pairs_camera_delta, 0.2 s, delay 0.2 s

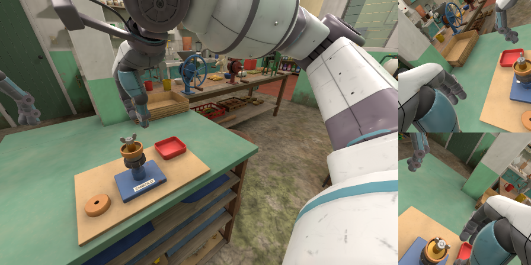R -147 -41 372, 1 85 52, -62 -41 67, 36, tips 22 30 153, 30 84 154, 6 88 154. L -388 -7 293, -1 85 52, -14 52 -84, 82, tips 21 -7 154, 30 -109 155, 6 -109 154. Base. Camera 393, 0 -85 -52

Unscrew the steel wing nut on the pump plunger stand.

R: position x=-42 y=+27 z=-10 rotation rx=+0.0 ry=+0.8 rz=+0.9 grip=+6 thumb thumb_x=-1 thumb_y=-3 thumb_z=+1 index index_x=+0 index_y=+5 index_z=+1 middle middle_x=+0 middle_y=+1 middle_z=+0 | L: position x=-12 y=+7 z=-11 rotation rx=-0.4 ry=+14.0 rz=+8.3 grip=+1 thumb thumb_x=+0 thumb_y=+0 thumb_z=+0 index index_x=+0 index_y=+0 index_z=+0 middle middle_x=+0 middle_y=+0 middle_z=+0 | base forward=+0 left=+0 turn_left=+0.0
